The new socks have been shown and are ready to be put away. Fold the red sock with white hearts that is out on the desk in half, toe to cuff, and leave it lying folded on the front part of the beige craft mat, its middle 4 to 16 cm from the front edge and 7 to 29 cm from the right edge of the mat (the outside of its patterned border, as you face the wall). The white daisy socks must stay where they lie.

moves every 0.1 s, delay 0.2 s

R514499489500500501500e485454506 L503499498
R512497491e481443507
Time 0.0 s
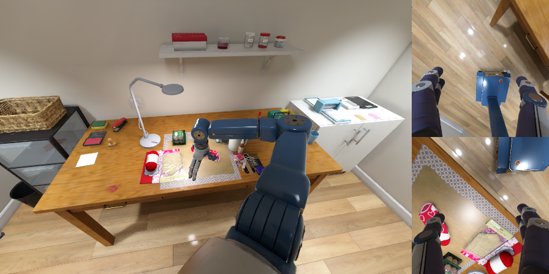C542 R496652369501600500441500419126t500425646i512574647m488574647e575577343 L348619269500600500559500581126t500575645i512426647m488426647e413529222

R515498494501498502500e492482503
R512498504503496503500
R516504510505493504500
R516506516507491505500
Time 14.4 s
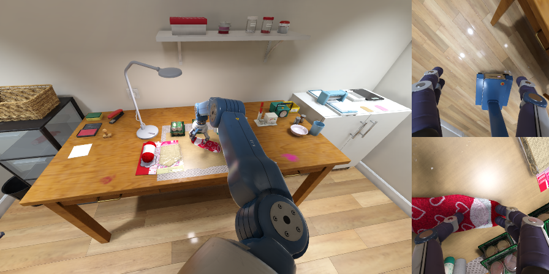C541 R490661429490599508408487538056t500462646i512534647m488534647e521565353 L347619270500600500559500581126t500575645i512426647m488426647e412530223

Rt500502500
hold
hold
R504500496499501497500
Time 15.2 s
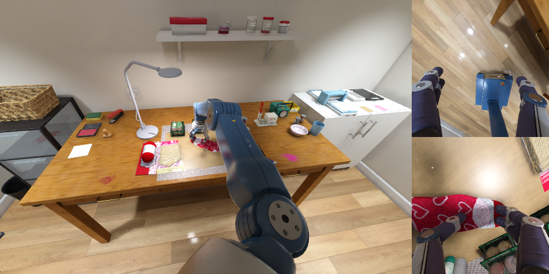C542 R490662429495600506408493538052t500465645i512534647m488534647e517568353 L347619270500600500559500581126t500575645i512426647m488426647e412530222

R506499492t500504500i500496500m500496500
R507498492500501500500t500503500m500497500
R508498492501501501500t500503500i500496500m500496500
R508498493t500501500i500498500m500499500
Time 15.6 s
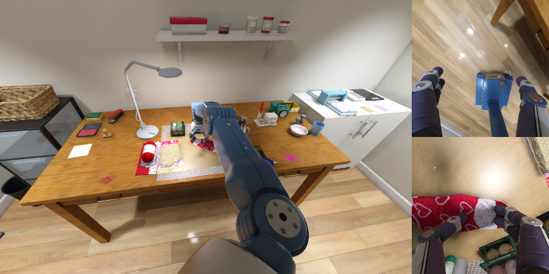C542 R491662429498600504408497538045t500469645i512531647m488531646e516571353 L347619270500600500559500581126t500575645i512426647m488426647e412530222

R508498494501500502500t500505499i500495499m500496499
R508498493t500503501i500496500m500495500
R507498493501501501500t500503501i500496500
R506498494t500501500m500498500
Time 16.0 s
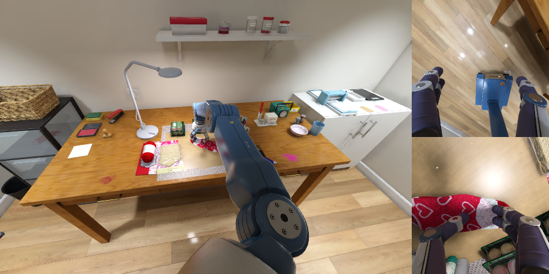C542 R492662428496600505408495538037t500473644i512527646m488528646e518568353 L347619270500600500559500581126t500575645i512426647m488426647e412530222

Rt500506499i500494499m500495499
R505499495501500500500t500510497i500491498m500492498
R504498495t500508498
Rt500504499i500495499m500496499
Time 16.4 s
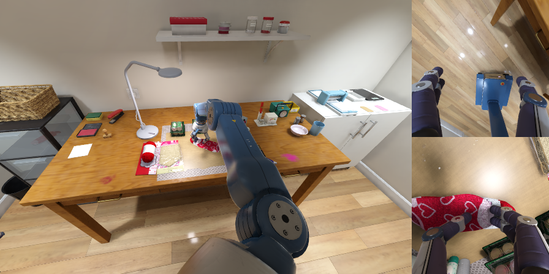C542 R492663428496600505408494538026t500479644i512522646m488523645e519567353 L347619270500600500559500581126t500575645i512426647m488426647e412530222

Rt500500501i500499500m500499500
Rt500498502i500501501m500501501
R506497495t500497502
R507497495501501501500t500496503i500502502m500501502
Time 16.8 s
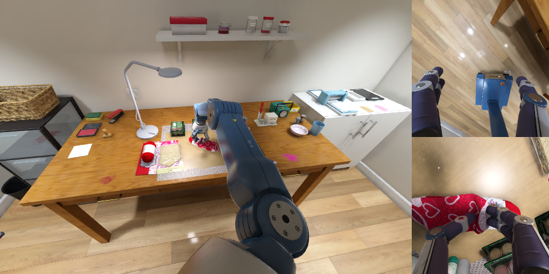C542 R492662428496600506408494538019t500483643i512518645m488519645e519567353 L347619270500600500559500581126t500575645i512426647m488426647e412530222

R508498494t500500501i500500501m500500501
R508497494501501501500t500505499i500496499m500496499
R508497495t500510497i500491498m500492498
R508497495501500501500i500492497
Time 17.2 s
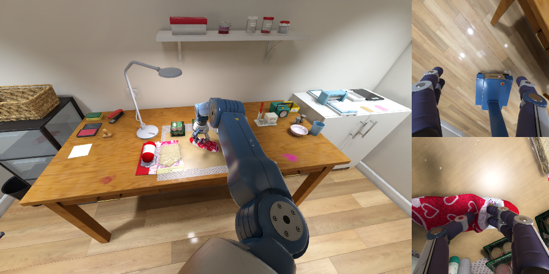C541 R493662427494600507408492538019t500483644i512518646m488520646e521565353 L347619270500600500559500581126t500575645i512426647m488426647e412530223

R507496495t500506498i500494498m500494499
R507495495501501501500t500504499i500495499m500495499
R508495495501501501500t500503499
R508496495t500503500i500497500
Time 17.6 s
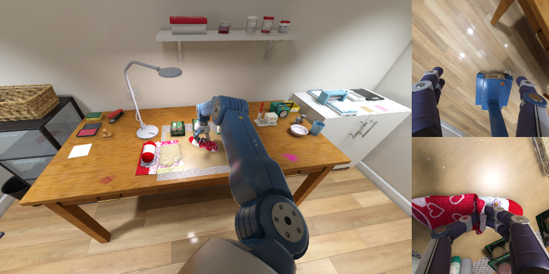C542 R494662427492599507408490538003t500491642i512510644m488512644e524563353 L347619270500600500559500581126t500575645i512426647m488426647e412530222

R508496495500500501500t500503500i500497500m500497500
R507497495500501501500
R507497495501501501500t500504499i500496499m500497500
R507497495t500504499i500495499m500496499
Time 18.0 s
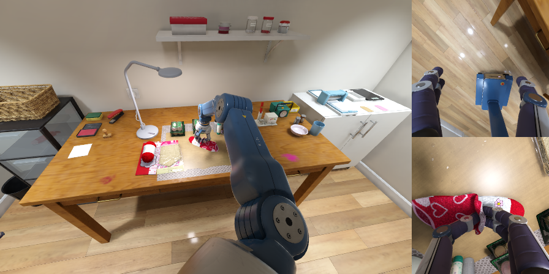C542 R496662426490599508408488538000t500492643i512509645m488510644e526561353 L347619270500600500559500581126t500575645i512426647m488426647e412530222

Rt500505499
hold
Rt500505498i500495498m500496499
Rt500506498i500494498
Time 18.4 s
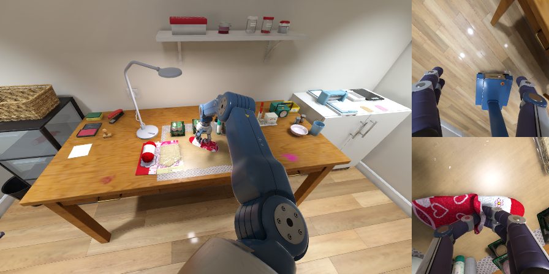C542 R496661426490599508408487538000t500493643i512508645m488509645e528561353 L347619270500600500559500581126t500575645i512426647m488426647e412530222

Rm500495499
hold
Ri500493498
R506488496497500496500t500506497m500494498
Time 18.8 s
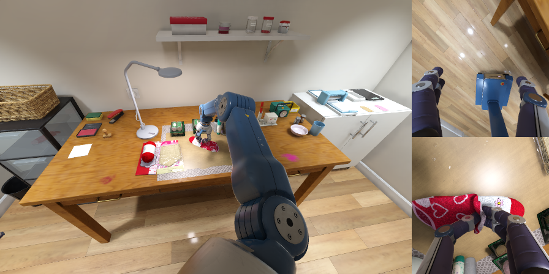C542 R496662426490599508408487538000t500493644i512508646m488509645e528561353 L347619270500600500559500581126t500575645i512426647m488426647e412530222

R508477495494500492500t500507497
R511468492494501491500
R515464490496502493500i500493497
R522460489498504497500
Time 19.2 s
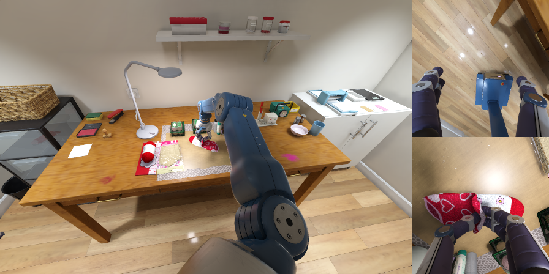C542 R498655425498600502407497538000t500493644i512508646m488508645e525560352 L348619270500600500559500581126t500575645i512426647m488426647e412530222

R527459487499507499500
R533460485499511499500
R537462483499514499500
R534468484499517499500
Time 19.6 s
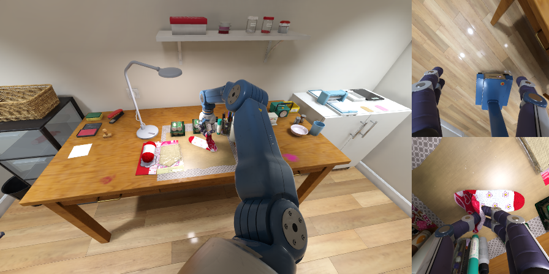C542 R506639422500600501411499545000t500493644i512508646m488508645e539549350 L347619270500600500559500581126t500575645i512426647m488426647e412530222

R529473485499520499500
R518481485499523499500
R505487483499526499500
R495491479498528500500
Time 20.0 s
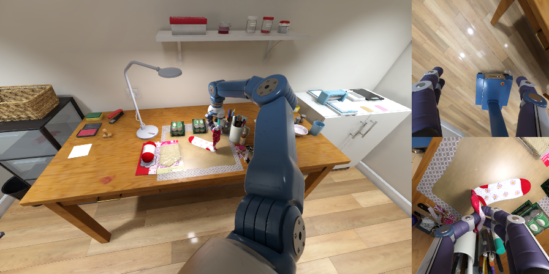C542 R515629418500600500426499567000t500493644i512508646m488508645e555548346 L347619270500600500559500581126t500575645i512426647m488426647e412530222

R489493475498530500500
R487494472497531501500
R486495470497531501500
R488497471497531501500
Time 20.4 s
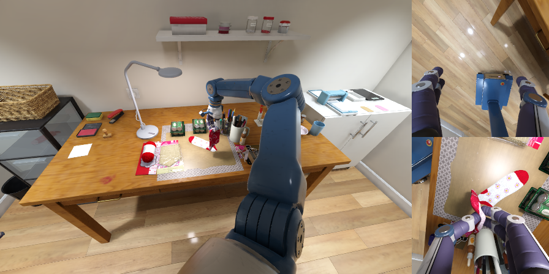C542 R509627410499600499458501591000t500493644i512508646m488508645e558546345 L347619270500600500559500581126t500575645i512426647m488426647e412530222

R489498473496530501500
R490498476496528502500
R490498477496528502500
R492499477495527502500
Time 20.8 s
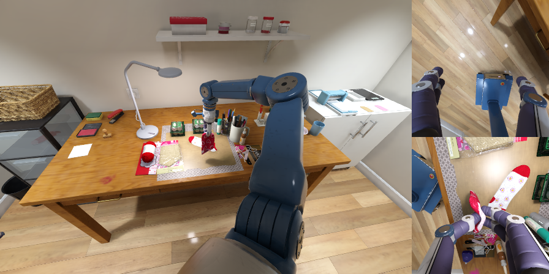C542 R501626401496600496498504600000t500493644i512508646m488508645e560545344 L347619270500600500559500581126t500575645i512426647m488426647e412530222

R492499477494527502500
R492500477494527502500
R491500477493527502500
R492500477492526502500
